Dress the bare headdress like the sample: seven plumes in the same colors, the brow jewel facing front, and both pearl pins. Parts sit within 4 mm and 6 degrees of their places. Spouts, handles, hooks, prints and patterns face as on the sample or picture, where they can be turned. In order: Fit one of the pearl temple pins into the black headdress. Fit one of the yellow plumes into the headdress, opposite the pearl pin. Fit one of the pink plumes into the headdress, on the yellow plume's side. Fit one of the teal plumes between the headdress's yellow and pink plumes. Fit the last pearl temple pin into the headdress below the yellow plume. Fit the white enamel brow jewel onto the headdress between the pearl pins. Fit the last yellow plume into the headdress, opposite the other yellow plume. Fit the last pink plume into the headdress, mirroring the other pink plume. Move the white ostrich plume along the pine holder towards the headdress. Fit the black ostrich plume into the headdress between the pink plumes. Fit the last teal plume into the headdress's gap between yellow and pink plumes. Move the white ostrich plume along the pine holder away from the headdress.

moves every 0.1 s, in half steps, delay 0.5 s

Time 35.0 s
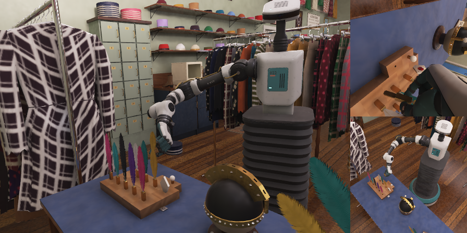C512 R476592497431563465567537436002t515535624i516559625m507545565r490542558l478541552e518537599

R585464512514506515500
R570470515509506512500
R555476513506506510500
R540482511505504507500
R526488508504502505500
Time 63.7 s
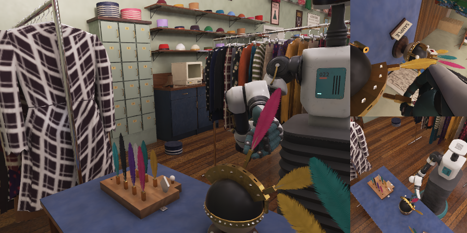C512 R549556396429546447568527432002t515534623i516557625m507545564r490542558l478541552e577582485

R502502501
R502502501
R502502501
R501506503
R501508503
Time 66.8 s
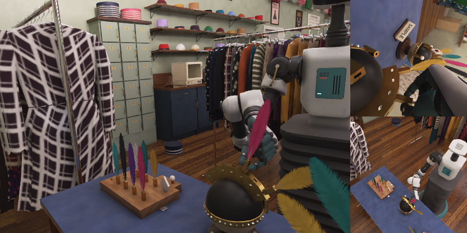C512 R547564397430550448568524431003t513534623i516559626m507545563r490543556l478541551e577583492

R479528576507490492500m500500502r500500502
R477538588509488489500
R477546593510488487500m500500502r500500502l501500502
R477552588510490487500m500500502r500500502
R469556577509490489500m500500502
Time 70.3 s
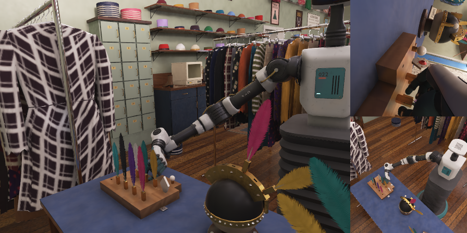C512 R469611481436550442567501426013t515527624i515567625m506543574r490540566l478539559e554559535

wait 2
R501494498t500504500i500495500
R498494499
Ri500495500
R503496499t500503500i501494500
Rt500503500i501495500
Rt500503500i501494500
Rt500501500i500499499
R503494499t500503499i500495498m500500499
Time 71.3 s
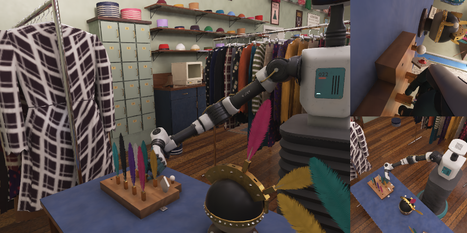C512 R468610481436550442567501426009t515529624i515564626m506543574r490540566l478539559e554559534

R503482499t501506498i501492497m500500497r500500497l501500497
R503466499
R504458500t500506498m500500497r500500497
R506456501i501494498m500500497r500500497l500500498
R519466507500494500500m500500497l500500498
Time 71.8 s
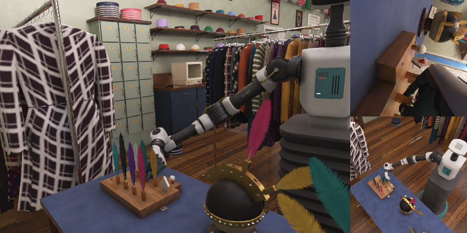C512 R468610481436550442567501426004t515532624i516559626m506544574r490540566l478539559e554559534

R534476508503486499500m500500497r500500497l500501498
R551482499503480499500
R562482485505476499500m500500497r500501498l500501498
R570480462507474500500
R573472438509474501500
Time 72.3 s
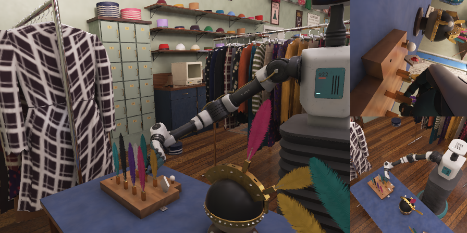C512 R468603481436550442567501426003t515533624i516557625m507544570r490540562l479539556e554555540

R569464424511476502500m500501498r500501499l500501499
R561456418514480504500
R557450413515486506500
R553444413516492509500
R552440417515494511500
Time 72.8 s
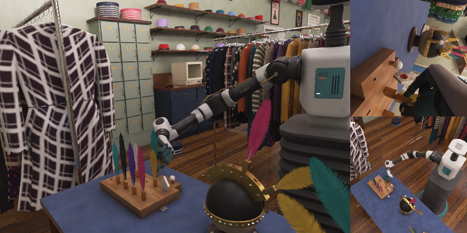C512 R481599478447553434579503439002t515533624i516557625m507544566r490541559l478541553e555548549

R553434420512496511500
R559432426511498513500
R562432432510500515500
R565436440510502515500
R561440450508502514500
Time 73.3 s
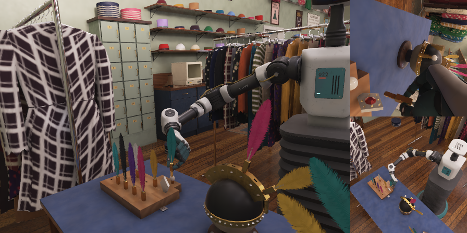C512 R497589456455560434587513453003t515533623i516557625m507545564r490542558l478542552e552542550

R554448459506502513500
R544458468504502509500
R535470476503502506500t502505499r499501499
R522478485501500505500
R511488493
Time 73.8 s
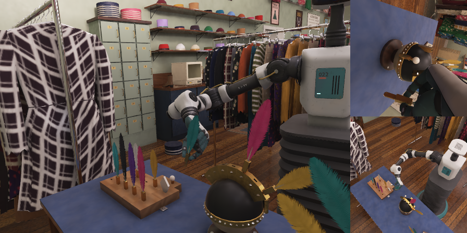C512 R514571437447560440584531456002t515533623i516557625m507545564r490542558l478542552e548543542

R506494497
hold
hold
hold
hold
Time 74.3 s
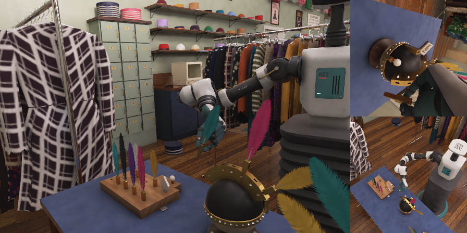C512 R522562430442558443581538456003t515533624i516557625m507545564r490542557l478542552e547548536

R501498498
hold
hold
R503498499
hold
hold
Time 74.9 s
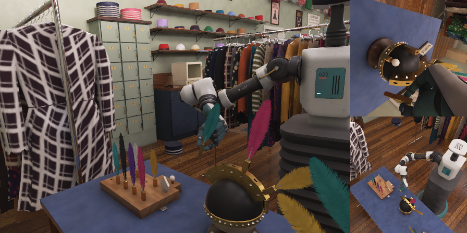C512 R522562430442558442581538456003t515533624i516557625m507545564r489542557l478542552e547548536

B500501500
B500508496
B501522488
B503536479
Rt501506499i500496499 B504548473
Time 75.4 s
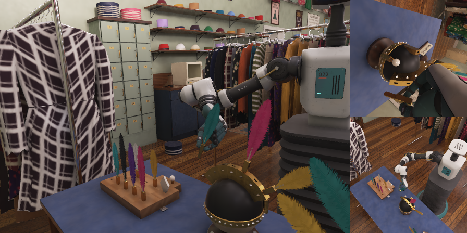C512 R522563430442558442581538456003t515533624i516557625m507545564r489542557l478542552e547548536

B504555470
B505558469
Ri501493498 B505555470
B504547473
B502535480
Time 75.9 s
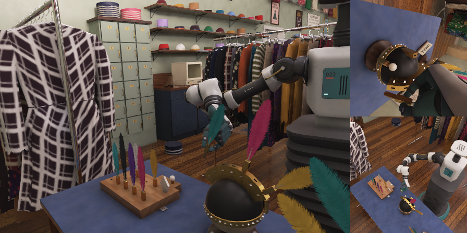C512 R528563429440558445579538453003t515533624i516557625m507545564r489542557l478542552e555549533

B501521488
hold
hold
hold
hold
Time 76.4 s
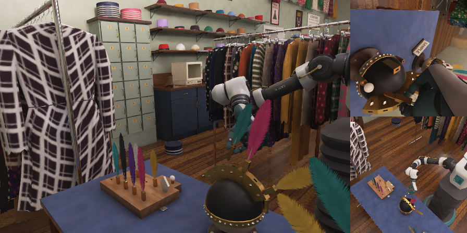C512 R545562422434557452574538444002t515534624i516557625m507545564r489542557l478542552e583548524

hold
hold
hold
hold
hold
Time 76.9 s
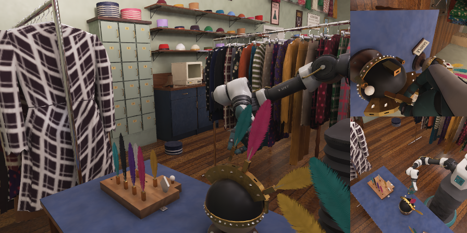C512 R545563423434558453573538443002t515534624i516557625m507545564r489542557l478542552e588548522

hold
R508496486501500503500
R517494471501502505500
R526492450501504510500
R533492438500504512500
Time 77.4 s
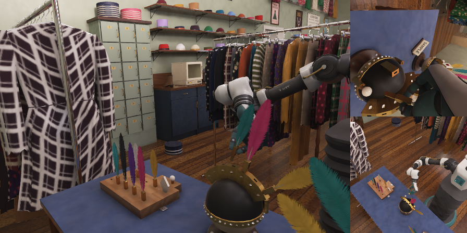C512 R546563422433558453573538443002t515534624i516557625m507545564r489542557l478542552e588548522

R539490428502506513500
R542488423504506514500
R543488421503506515500
R540488424501506514500
R530490432502506513500
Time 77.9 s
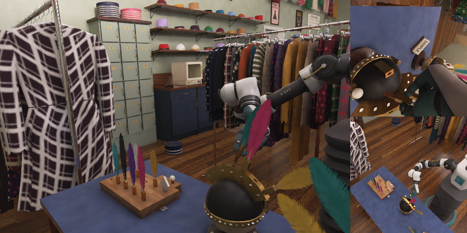C512 R550562413429554454570543442002t515534624i516557625m507545564r489542557l478542552e588559510

R518494441501506510500
R502498453502506508500
R491500463503504506500
R488506481501502505500
R490512497
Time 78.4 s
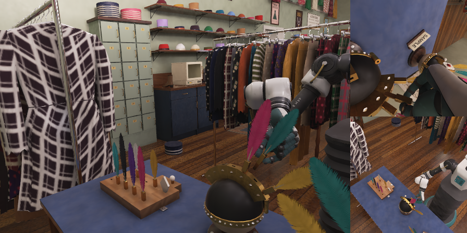C512 R558560395421546459561551440002t515534624i516557625m507545564r489542557l478542552e595574483

R495508504t501507498
hold
R503498499
hold
hold
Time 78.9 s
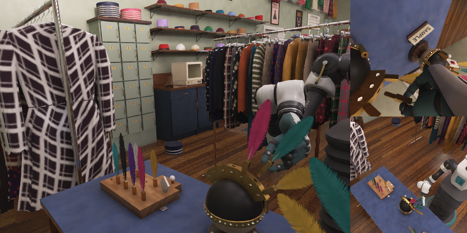C512 R557561386417542463556556439002t515534624i516557625m507545564r489542557l478542552e604579465

R503498499502500497500
R502500497502498492500
R501500498
R500502500
R501502503
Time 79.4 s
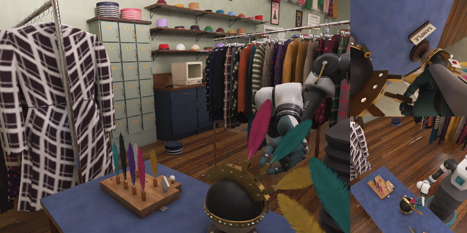C512 R556562386417541463556556439002t515534624i516557625m507545564r489542557l478542552e604579466

R501502503
R501502503
R500504504
hold
R502500501
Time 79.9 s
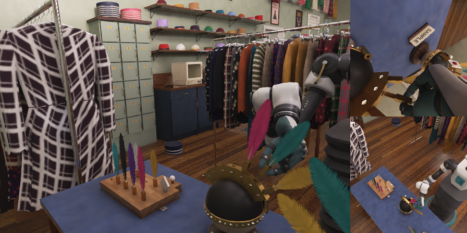C512 R556563386419545462558555440002t515534624i516557625m507545564r489542557l478542552e603579466

hold
hold
hold
R498502503t502509497i502491497
R497508505m500500499l500500499
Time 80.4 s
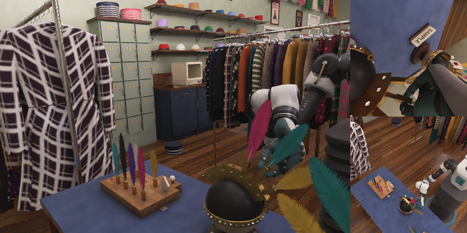C512 R555564387419545462558554440002t515534624i516557625m507545564r489542557l478542552e603579468

R495512509t502509497i501490497r500501499
R495514509497500501500i501490497
R495512509
R495512509
R494510506
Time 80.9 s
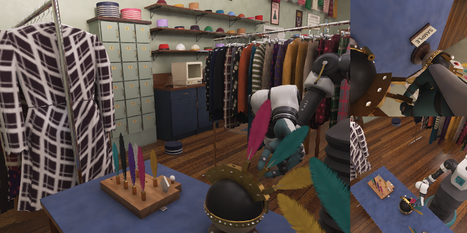C512 R555565387419545462558554440001t514535623i516557625m507545564r489542557l478542552e603579469

R497508505
R498506503
hold
R499502502500500500500
hold
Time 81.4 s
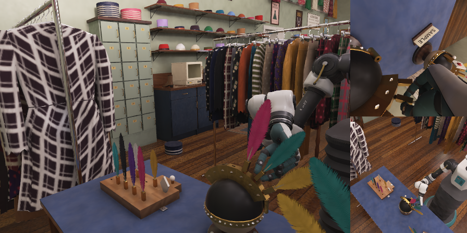C512 R553568389419544462558554439001t514536623i516557626m507545563r490543556l478542551e603580474

Rt504508498m500500499r500500499
hold
hold
R500500500t502504499i501495498
R503498499t499500500i500501500m500500501r500500501
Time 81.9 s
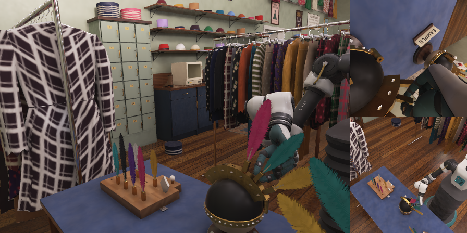C512 R553569390419543461558553439000t514536623i516557626m507545563r490543556l478542551e603580475

R503498499500500500500t500498500i500502500
R504498500t500496500i499504500
R513492505t501489500i499512499m500500502r500499502l500500501
R524484511t501487501i499513500r500500503l501498505
R524482518500502500500t501493501i500509500m500497505r500498506l501499503
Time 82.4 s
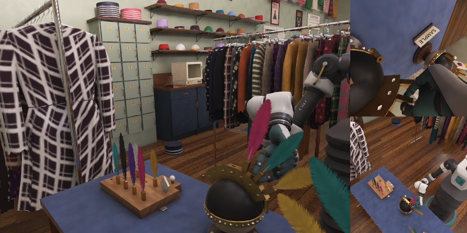C512 R553569390419544461558553439001t514535623i516558626m507545562r490543556l478542551e603580475

R516486528499504497500i500503500m499500506r500500504l501498505
R498492547496510491500m499500506r500500502l501499504
R479498564495516485500i500499500m500500506r500500502
R459504578495522481500t500499500m500499504r500500502l500500502
R446506582495524476500m500500502
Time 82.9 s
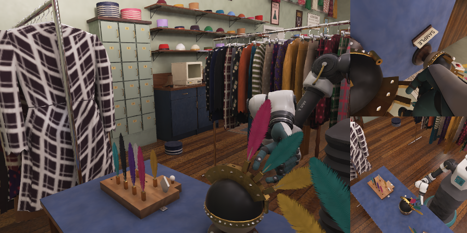C512 R556568391419544461558553438019t514524624i515570625m507545565r490542559l478540554e603580476

R436508583493526475500r500499501l500500501
R432510578493526475500m500501501r500499501
R429516579493526475500m500500501
R428520576492528477500r500499501
R428526576494528478500
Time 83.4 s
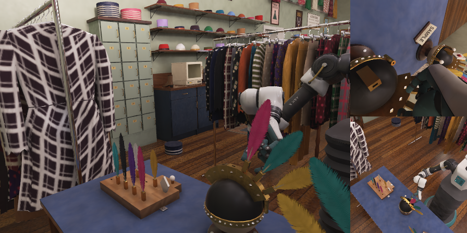C512 R551568407420552470555544429019t515523624i515571625m506543574r490542564l479539559e595572494

R432534574494528478500
R435540573492528477500
R437544572491528479500
R437548572492528482500
R440550572492528482500
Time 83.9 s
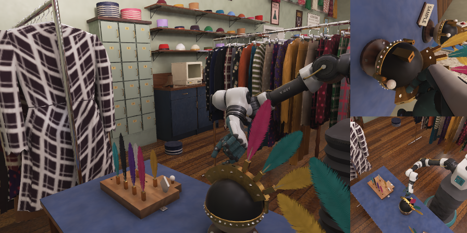C512 R532573429428568485544528415019t514523624i515571625m506543574r490540565l478539560e589552519

R442552573492528482500
R444550574491528483500
R448548574491528483500
R456546569490526485500
R463540560491522488500
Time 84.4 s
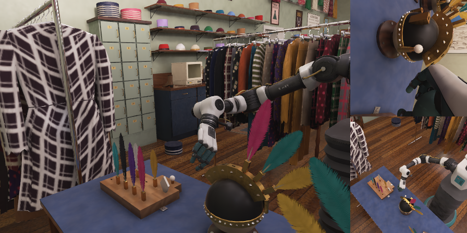C512 R515586449441581496525514404019t514523624i515571625m506543574r490540566l478539560e589544527

R469536549493518492500
R478532531496512495500
R485528514499506497500
R489524503
R491518499
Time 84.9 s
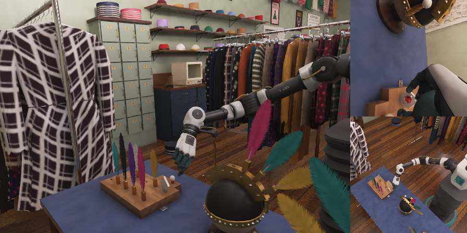C512 R501600468455589501503503400019t514523624i515571625m506543574r490540566l478539560e590548525

R497510498
hold
hold
hold
hold
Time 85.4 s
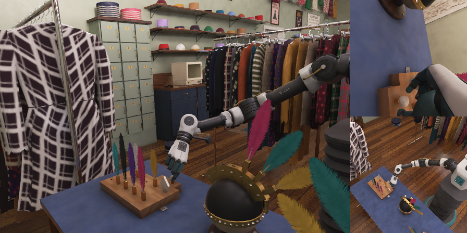C512 R496608474458591502495500400019t514523624i515571625m506543574r490540566l478539560e588553518

hold
R503494502
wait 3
R501496498t501505500i500495500
hold
Rt500505500i500495500
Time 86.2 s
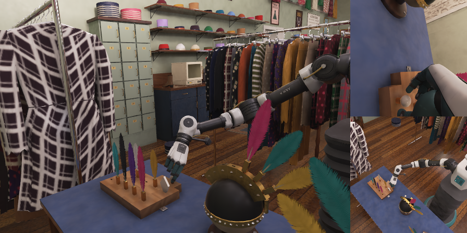C512 R496609474458591502495500400019t514523624i515571625m506543574r490540566l478539560e588554517

Rt500504500i500495500
Rt500504500i500495500
Rt500504500i500494500
Rt500502500i500496500
R502496501t500504499i501495499m500500499
Rt500507498i501493497m500500497r500500497l501500497
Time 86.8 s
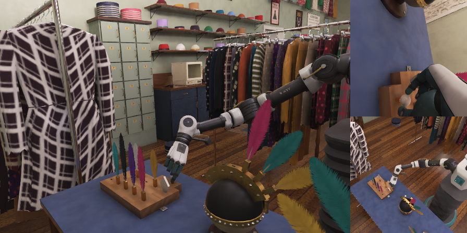C512 R495609474458591502495500400013t515527624i515566626m506543574r490540566l478539560e588553517

R502494501
R503482499t500509498i501491498m500500497r500500497
R503466499m500500497r500500497l501500497
R504458500t501509498m500500497
R506456497t501508498m500500497r500500497
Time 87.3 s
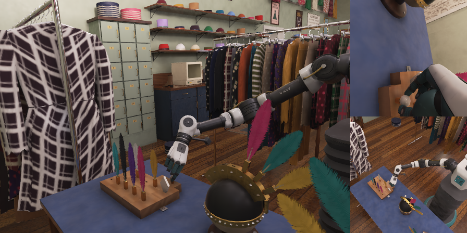C512 R495609475458591502495500400008t515530625i515562626m506543574r490540566l478539560e588553517

R516460484501500498500m500500497l500501498
R529464466504498498500
R547464446505498496500m500500497r500501498
R560462436505498496500
R573458429505498496500m500501498r500501499l500501499
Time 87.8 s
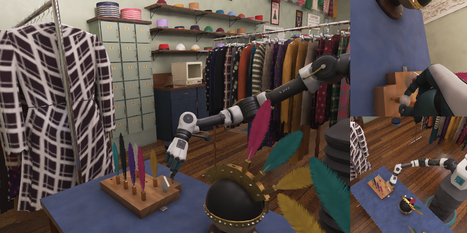C512 R495603475458591502495500400007t515531625i515562626m506544569r490540561l479539555e588550520

R579456428505498496500
R582456430
R583456432502500497500r499502499
R584460435502500497500
R584458435502500497500
